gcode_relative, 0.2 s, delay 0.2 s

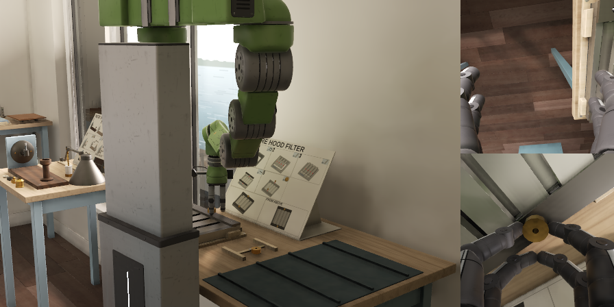R 342 284 58, 0 0 -100, 66 75 0, 25, tips 19 -21 147, 18 19 146, -18 6 142, -18 -8 142. L 270 553 148, 0 0 -100, -23 -97 0, 126, tips 18 74 147, 18 -74 147, -18 -74 147, -18 74 147. Base. Camera -861 -1152 626, 65 74 -20, 75 -66 0

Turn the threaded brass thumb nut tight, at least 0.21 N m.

T1 G91 G1 X-0.5 Y7.6 Z-0.1 A0.0 B0.1 C25.7 S36.8
T1 M100 (thumb) -1.0 -5.7 0.2
T1 M100 (index) 0.0 4.4 -0.1
T1 M100 (middle) 0.0 12.8 3.1
T1 M100 (ring) 0.0 -10.6 3.0
